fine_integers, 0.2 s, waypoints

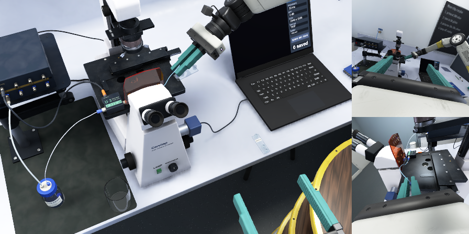R 747 -176 1009, 47 75 -47, 85 -53 1, 8. L 427 215 1212, 60 -79 -9, -80 -61 4, 110. Camera 492 512 1791, 21 -55 -81, -93 -36 0
74739,-17563,100947,-20401,-11442,-12324,828,42731,21532,121246,17638,-8374,15755,11000

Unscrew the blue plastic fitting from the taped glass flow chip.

74721,-17586,100850,-18197,-13604,-11004,538,42727,21544,121241,17630,-8379,15763,11000
